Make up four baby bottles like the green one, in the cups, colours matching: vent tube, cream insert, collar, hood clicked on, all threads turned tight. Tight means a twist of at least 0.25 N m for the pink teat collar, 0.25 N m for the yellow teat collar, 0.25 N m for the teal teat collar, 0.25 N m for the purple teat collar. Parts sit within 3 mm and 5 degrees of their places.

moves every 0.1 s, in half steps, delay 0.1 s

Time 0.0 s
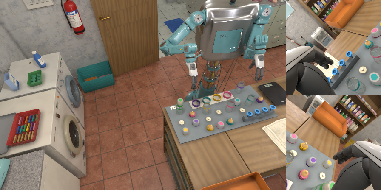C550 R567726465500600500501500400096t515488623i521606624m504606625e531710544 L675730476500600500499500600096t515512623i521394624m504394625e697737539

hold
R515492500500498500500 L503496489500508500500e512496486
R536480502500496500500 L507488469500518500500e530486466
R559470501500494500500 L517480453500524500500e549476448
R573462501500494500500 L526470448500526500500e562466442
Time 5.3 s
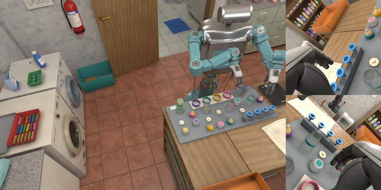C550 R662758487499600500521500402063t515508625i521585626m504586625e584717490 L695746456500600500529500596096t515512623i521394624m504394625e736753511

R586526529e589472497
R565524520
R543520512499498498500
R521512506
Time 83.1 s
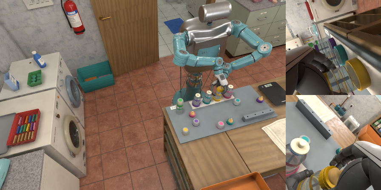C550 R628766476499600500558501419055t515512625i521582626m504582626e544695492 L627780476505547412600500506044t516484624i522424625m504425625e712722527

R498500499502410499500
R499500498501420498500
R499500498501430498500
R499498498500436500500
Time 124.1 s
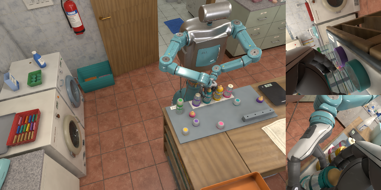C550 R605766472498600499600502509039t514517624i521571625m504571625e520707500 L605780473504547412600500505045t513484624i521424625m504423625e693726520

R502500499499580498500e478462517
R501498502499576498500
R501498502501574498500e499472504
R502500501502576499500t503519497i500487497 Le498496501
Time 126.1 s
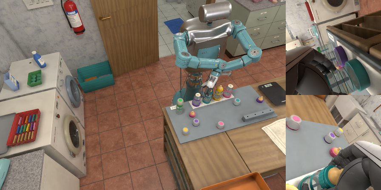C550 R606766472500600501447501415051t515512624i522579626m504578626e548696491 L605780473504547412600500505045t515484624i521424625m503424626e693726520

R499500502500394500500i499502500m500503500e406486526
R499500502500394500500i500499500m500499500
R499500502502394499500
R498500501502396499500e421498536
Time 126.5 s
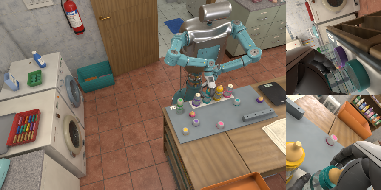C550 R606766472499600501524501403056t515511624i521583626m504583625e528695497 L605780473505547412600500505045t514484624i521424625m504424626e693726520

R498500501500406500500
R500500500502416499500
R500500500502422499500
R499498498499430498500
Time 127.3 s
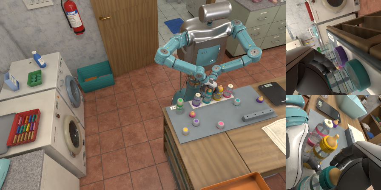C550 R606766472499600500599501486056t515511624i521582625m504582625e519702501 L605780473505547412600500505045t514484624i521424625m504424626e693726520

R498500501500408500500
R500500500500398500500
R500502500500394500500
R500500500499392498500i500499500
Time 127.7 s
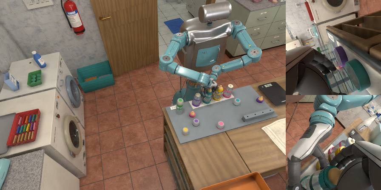C550 R605766472499600500585501553056t515511624i521582625m504582625e531710495 L605780473505547412600500505045t514484624i521424625m504424626e693726520

R500500500500392500500t501505500i500495500m500495500e596504471
R500500500499392502500
R499500498499420502500t500505500i500495500m500495500
R499500498499462502500t500504500i500495500m500495500
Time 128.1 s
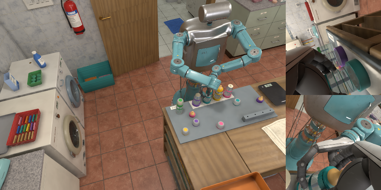C550 R606766472501600500519500598047t515515624i521577625m504577625e550712490 L605780473505547412600500505045t515484624i521424625m504424626e693726520

R498500499t500504500i500495500m500495500
Rt500499500i500495500m500495500
Ri499500500m500495500
R500502500500528500500t500506499i500497499m500499499
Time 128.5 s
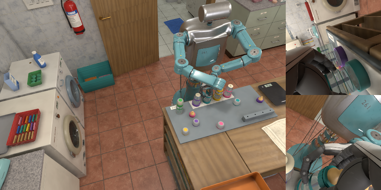C550 R605766472500600500515500599043t515515625i521573626m504572625e551711490 L605780473505547412600500505045t514484624i521424625m504424626e693726520

R500502500500570500500t501516498i500493499m500498499e438498510
R498502501500598500500t502524495i500487497m500496498
R498500501500608500500m500494498
R501500502500608500500i499485497m500492498e406488534
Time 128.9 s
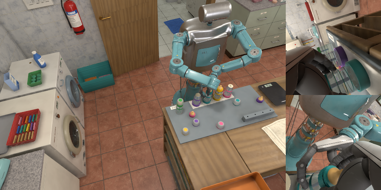C550 R605766472499600499571501571039t515519624i522573625m504573625e534711493 L605780473504548412600500505045t514484624i521424625m504424626e693726520

R502500501500608500500
R502500501499602498500
R500500500499592498500e450466529
R500500500499584498500
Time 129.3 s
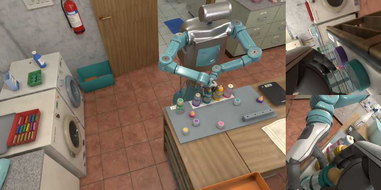C550 R605767472499600500600501504039t514519624i522572625m504573625e520706500 L605780473504547412600500505045t514484624i521424625m504424626e693726520

R502500499500578500500
R502500501500572500500e498462507
R501500502500570500500
R501500502500574500500
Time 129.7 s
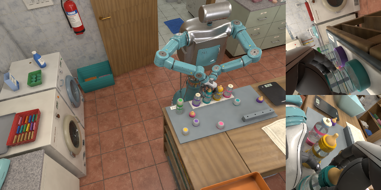C550 R606766472499600500591501458039t514519624i522572625m504573625e518699502 L605780473504547412600500505045t515484624i521424625m504424626e693726520

R502502499500580500500t504521495
R501502498500588500500e533504478
R501500498500598500500
R502500499500606500500e576498461
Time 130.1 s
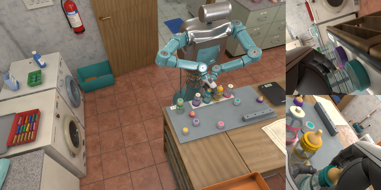C550 R606767472500600501550501413039t515519624i522573626m504573625e524700498 L605780473504547412600500505045t515484624i521424625m504424626e693726520

R502500499500608500500
R502500499501608502500
R500502500501608502500e598510471
R500502500501608502500t502513498i499491498m500495499e596502480
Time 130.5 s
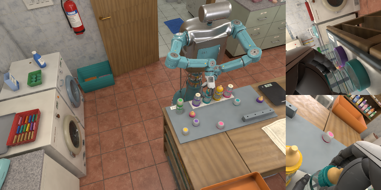C550 R606767472501600501474501403039t515519624i522573626m504573625e543701491 L605780473505547412600500505045t515484624i521425625m504424626e693726520

R500500500501610502500t500502500i500498500m500499500
R501500502502594501500t500499500i500501500m500501500e569514492
R501500504502552501500t500499500i500502500m500502500
R501500504502500501500t501499500i500502500m500502500
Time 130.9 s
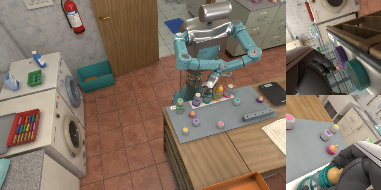C550 R606767471501600500417501444043t514517624i522575626m504575625e557702490 L605780473504547412600500505045t515484624i521425625m504424626e693726520

R501502502501444502500t501498500i500502500m500502500
R501502502500408500500t501494500i500508500m500506500
R501500502502396499500t500495500i500507500e420480513
R501498502502394499500t500497500i500505500
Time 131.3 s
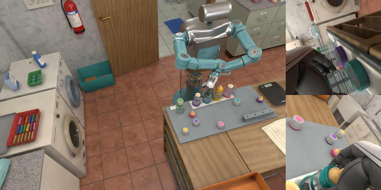C550 R606767472500600501451501413051t515513624i522580626m504579625e546699491 L605780473505547412600500505045t515484624i521424625m504424626e693726520

R501498502500392500500i499501500e406488528
R499500502500392500500
R499500502500394500500e411496539
R498500501501398498500
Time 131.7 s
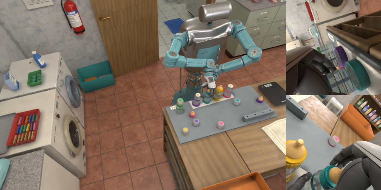C550 R606767473499600501537501407055t515512624i521582626m504582625e526698498 L605780473505547412600500505045t514484624i521424625m504424626e693726520

R500500500501406498500
R498502499502414499500
R499500498500422500500
R499498498499430498500 Lt500478496i501513498m501507498
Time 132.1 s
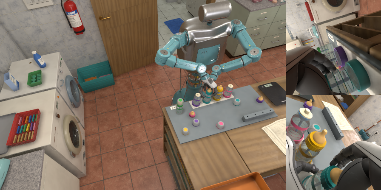C550 R606767473499600501586501449055t515512624i521582626m504582625e518697502 L605780473505547412600500505045t514484624i521424625m504424626e693726521

R499500498500434500500
R499500498500430500500e503548491
R500500500500420500500e507576488
R498500501500412500500e525572480
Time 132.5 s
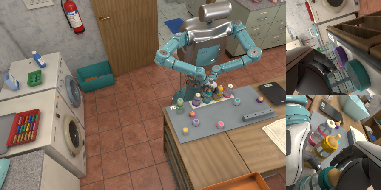C550 R606767472499600500600501499055t515512624i521582626m504582625e519706501 L605780473504547412600500505045t514484624i522424625m504423626e693726520

R498500501500404500500
R500502500500396500500
R500500500500392500500
R500500500500392500500t500503500i500498500m500497500e594504466 Lt502479496m499509498
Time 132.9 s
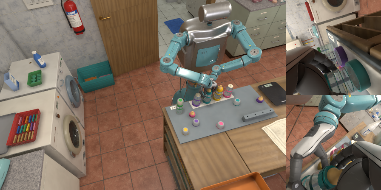C550 R605767472500600500574500567055t515512624i521582626m504582625e533713494 L605780473505547412600500505045t514483624i522424625m505423626e693726520

R499500498500392500500t500506500i500496500m500495500
R499500498498400501500i500496500m500495500
R499500498499436502500t500504500i500495500m500495500
Rt500499500i500495500m500495500
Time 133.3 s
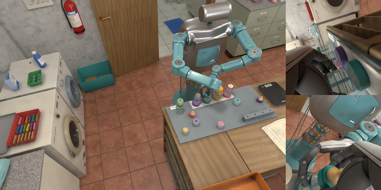C550 R605767472501600500520499598047t515516624i521579626m504577625e550714490 L605780473505547412600500505045t514484624i522424625m503424626e693726520

Ri500494500m500495500
R500500500i500494500m500495500
R502500499498506501500i500493500m500495500e494490502 Lt502473494i499517496m501510497
R500500500498542501500t500508499i500495499m500498499e461494508 Lt504459486i498527492m501515495
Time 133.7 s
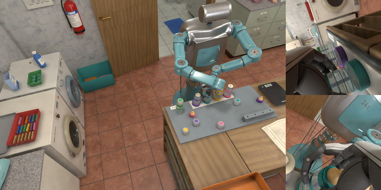C550 R605767472500600500516500599043t515514624i521573626m504572626e550713490 L605780473505547412600500505045t514484624i522424625m504424626e693726520

R500502500498582501500t502526495i500486496m501494498 Lt505453482i498531490m501518494
R498502501500602500500t504542487i499476491m501489495e405502524 Lt506452480i499533489m500519494
R500500500500606500500t506548481i499470488m501485494
R500500500500606500500t506546482m500484494e408488536 Lt506452480
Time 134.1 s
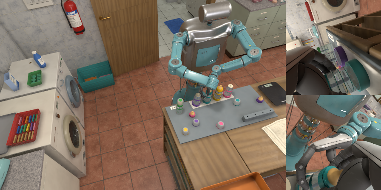C550 R605767472499600499575502567038t515518624i521571625m504571625e533713494 L605780473504547412600500505043t514483624i522425625m504424625e693726520

R500500500499606498500t506548481i499468488m500482494
R500500500499600498500
R502500499499592498500t507548480
R502500501499584498500e467468522
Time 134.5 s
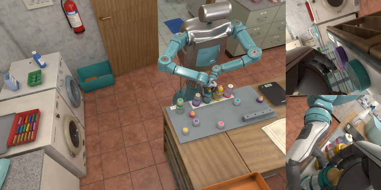C550 R605767472498600500600502507036t511518624i528569625m503570625e519709501 L605780473504547412600500505043t514483624i523425625m504424625e693726520

R502500501499578498500
R501502502502576499500t513548480e490498507
R502502501502582499500e498536501
R502502499500592500500t515548480i491470487e512554492
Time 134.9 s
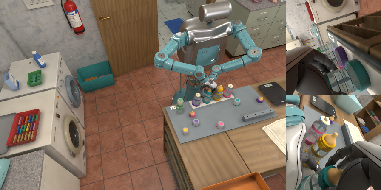C550 R606767473499600501583501444035t510519624i528568625m503570625e516708503 L605780474504547412600500505043t515483624i523425625m504424625e693726520

R502502499500598500500
R502502499500602500500
R504500499500578500500t515548479i489469486
R504500499498538501500
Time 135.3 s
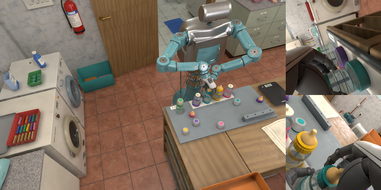C550 R606767472500600501531501405035t511519624i530568625m503569625e524715498 L605780473504547412600500505043t515484624i523425625m504425625e693726521

R502500501
R502500501500502500500
hold
hold
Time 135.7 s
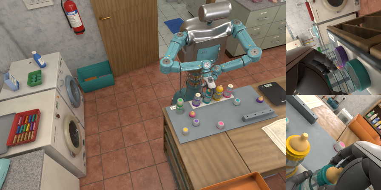C550 R606767472500600500526500403036t519518624i524571626m501567625e525715497 L605780473504547412600500505043t516484625i523426625m504425625e693726521

R502502501500514500500
R502502501501540502500e536500481
R504502501502556501500 Lm501516495
R504502499501560502500
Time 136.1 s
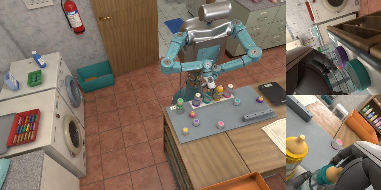C550 R606767472500600500508500400036t519518624i524571626m501567625e531715495 L605780473504547412600500505043t516484625i523426625m504426625e693726520

R502500501500546500500
R502500501500522500500
hold
hold
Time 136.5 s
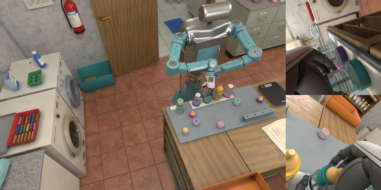C550 R606767472501600500482500402036t517519624i524571626m501568625e537717493 L605780473504547412600500505044t516484625i523426625m504425625e693726521

R502500499501520502500t508547480m504485494e521492492
R502500499502534501500e534480488
R504500499501526502500
hold
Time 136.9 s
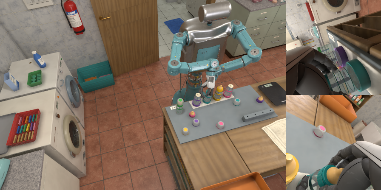C550 R606767472500600500468500405036t514519624i525571626m503570625e541714492 L605780473504547412600500504044t515484625i523426625m504425625e693726520

R501500502500504500500
hold
R502500499
R502500499502504501500
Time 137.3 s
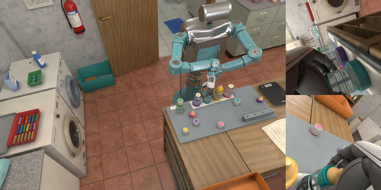C550 R606767472501600500467500406036t514519624i525571626m503570626e541714492 L605780473504547412600500504044t515484625i523426625m504425625e694726521

R502500499502520501500t513547480i496465485m502483493e521482494
R502500499500532500500e535470492
R502500499500526500500
Rt513548479i499467486
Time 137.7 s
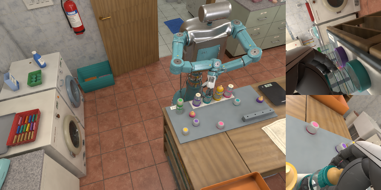C550 R606767472501600500454500411037t514518624i520571626m503570625e545710491 L605780473503547412600500504043t514484625i523427625m504425625e693726521

Lt507450479
hold
Rt510537487i499474491m502487495 Lt506460488i497523494m500512497
Rt503513498i499491498m501495499e506488498 Lt502486498i499508499m500504499
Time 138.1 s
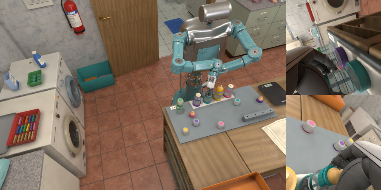C550 R606767472501600500453501412037t515519624i523571626m503570626e545711491 L605780473503548412600500504044t514485625i522426625m504425625e694726521

R502498501t500499500i499501500m500501500 L496498501t500501500i501500500m500499500
Rt500499500i498501500 Lt500501500i501499500
Rt501499500i498502500m500502500 Lt500500499i501498500m500498500
Rt501499500i499502500m500502500 Lt500500499i500497500m500497500
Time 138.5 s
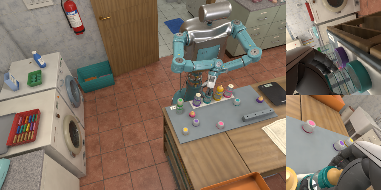C550 R606767472501600500452501412043t514516624i521574626m503573626e546709490 L605780473504548412600500505049t514488624i524424625m504424625e693726520

Rt501496500i499505500m500505500 L500500500t500504499i500494500m500494500
Rt501492499i500510499m501511499 Lt500508499i499489500m500489500
R500498500t501493500m501511499 L501498502t500506500i498490500
R500488500t500497500i500505499m501506499e500482500 L501492516t501502500i498495500m500495500
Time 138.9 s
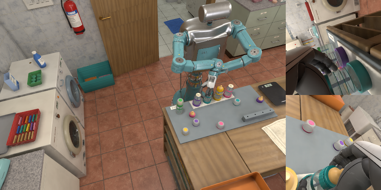C550 R606766472501600501452501412060t515509624i521584625m504584625e546709490 L605780474505547412600500505066t514495624i522414625m504413625e693726520

R498476501i500501500e504468501 L499482532t501499501m500500501
R498462501t500501500m500499500e499456502 L502474543m500501500
R500450500t500501500e504446505 L510468547t500498500
R500440500e503430510 L530460543506494500500
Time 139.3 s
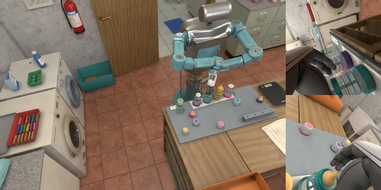C550 R606757472501600500452501412059t515510624i521584625m504583625e546700491 L606774483505548412600500505064t515493624i521414625m504414625e695723520

R500436500 L551450537513490502500t500499500
R500442500 L567444530521484502500
R500454500e502444514 L575442521528480502500e561432517
L570448510530478503500e556430521
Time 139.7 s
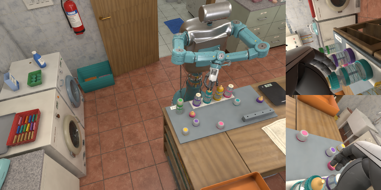C550 R606747472501600501452501412059t515510624i521584625m504583625e546688493 L619764489512560421599500515063t515492624i521414625m504414625e706713523

R500496500 L563454500531478505500e549438523
L554462492531478507500e545448524
L550466487532478509500
L548466486530478510500
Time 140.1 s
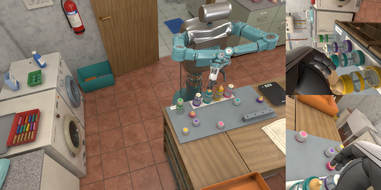C550 R606747472501600501452501412059t515510624i521584625m504583625e546686494 L633755489520579442594500533063t515492624i521414625m504414625e716701528

L547468484530478510500
L546470478529478512500
L545472476529478512500
L544472474527478515500
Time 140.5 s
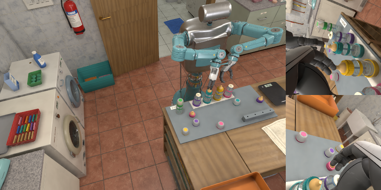C550 R606747472501600501452501412059t515510624i521584625m504583625e546686494 L643749485520591463588500548063t515492624i521414625m504414625e723695534

L546472472527478515500
L549472469528478517500
L554470463526478517500
L562472456524478518500
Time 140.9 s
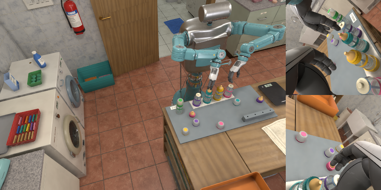C550 R606747472501600501452501412059t515510624i521584625m504583625e546686494 L652744480513597482580500560063t515492624i521414625m504414625e728694539

L569476452522478518500
L565496453519482515500e514512511
L555514461514488512500
L534528475509492508500
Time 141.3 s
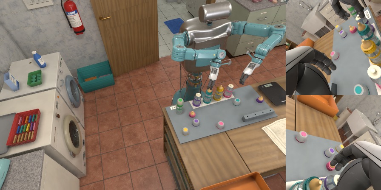C550 R606747472501600501452501412059t515510624i521584625m504583625e546686494 L665742471503600497572500570063t515492624i521414625m504414625e731697541

L516534489506492505500
L505524496503496503500
R500500500
hold
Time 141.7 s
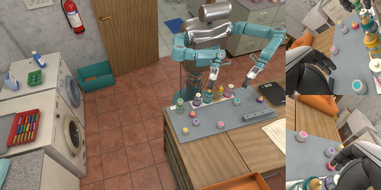C550 R606747472501600501452501412059t515510624i521584625m504583625e546686494 L667747470500600500570500572063t515492624i521414625m504414625e731700541

hold
B500497500
B501487500
B503473500
B504459500
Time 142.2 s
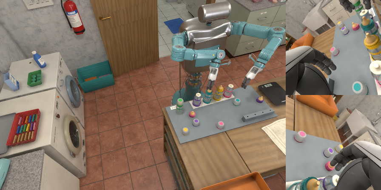C550 R599747470500600500452501412059t515510624i521584625m504583625e541686492 L660747467499600500570500572063t515492624i521414625m504414625e726700539

B505450500
B506444500
B506442501
B506444501
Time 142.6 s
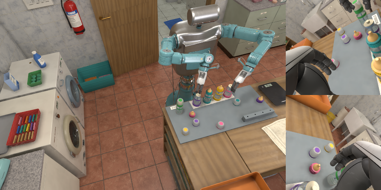C550 R578747462501600501452501412059t515510624i521584625m504583625e518686484 L639747460500600500570500572063t515492624i521414625m504414625e703700531

B505450500
B504458500
B503470500
B502484500
